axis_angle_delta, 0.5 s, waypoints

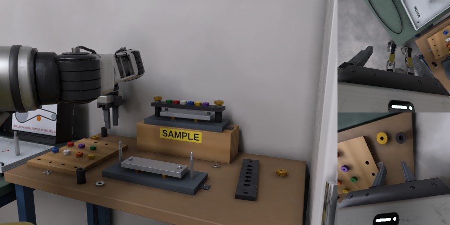R 599 -328 52, 0 0 -100, 77 -64 0, 42. L 368 167 244, 0 0 -100, 0 -100 0, 110. Base. Camera -590 -236 347, 94 -26 -21, -26 -96 0

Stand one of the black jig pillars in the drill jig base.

right position: -1.2 -2.2 0.1; rotation: -0.14 -0.56 -0.82 0.5
left position: -0.6 1.2 0.0; rotation: -0.02 0.00 1.00 1.8
base: 0.0 0.0 3.4
